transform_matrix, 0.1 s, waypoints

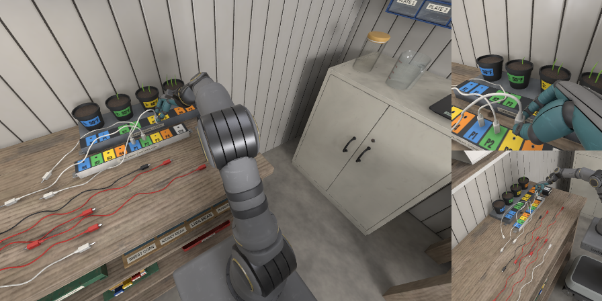R 595 47 125, -1 67 -75, 100 2 -1, 0, tips 12 31 104, 13 49 105, 6 38 53. Base. Head -30 49. Camera 7 119 571, 57 -34 -75, -51 -86 0
matrix: -0.007 1.000 -0.015 0.595 0.746 0.015 0.666 0.047 0.666 -0.006 -0.746 0.125; gripper: 0.000; thumb: 0.012 0.031 0.104; index: 0.013 0.049 0.105; middle: 0.006 0.038 0.053
base: 0.000 0.000 0.000
head: -0.532 0.849

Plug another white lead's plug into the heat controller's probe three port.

matrix: -0.005 1.000 -0.009 0.617 0.748 0.010 0.663 0.066 0.663 -0.003 -0.748 0.102; thumb: 0.014 0.049 0.096; index: 0.017 0.030 0.096
base: 0.000 -0.001 0.000
head: -0.525 0.849
